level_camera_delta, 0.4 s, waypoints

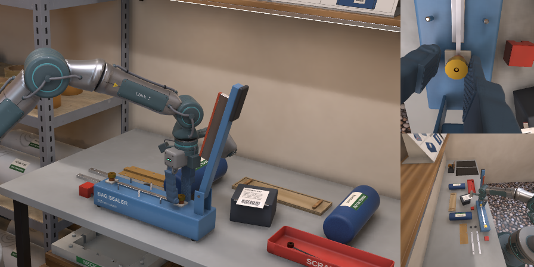R -11 761 1570, 1 100 0, 73 0 68, 32. Base. Camera 854, 1 34 94, 100 -4 0

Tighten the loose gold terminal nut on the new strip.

R499500503500476500501 B500500500
